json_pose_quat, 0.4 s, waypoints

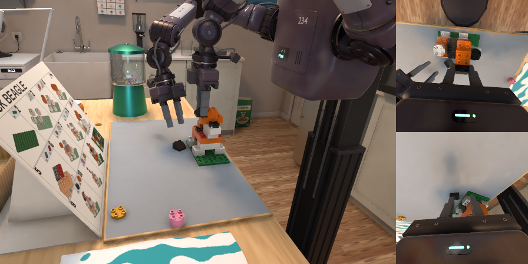R 452 -104 78, -20 32 -93, -85 -52 0, 37. L 398 7 158, 0 0 -100, 0 100 0, 30. Base. Camera 614 698 410, -26 -87 -41, -96 27 5
{"right": {"position": [0.452, -0.104, 0.078], "rotation": [0.095, -0.856, 0.479, 0.168], "gripper": 0.037}, "left": {"position": [0.398, 0.007, 0.158], "rotation": [0.001, -0.001, -1.000, 0.000], "gripper": 0.030}, "base": [0.000, 0.000, 0.000]}

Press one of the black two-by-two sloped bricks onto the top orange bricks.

{"left": {"position": [0.397, 0.007, 0.153], "rotation": [0.001, -0.001, -1.000, -0.001], "gripper": 0.000}}
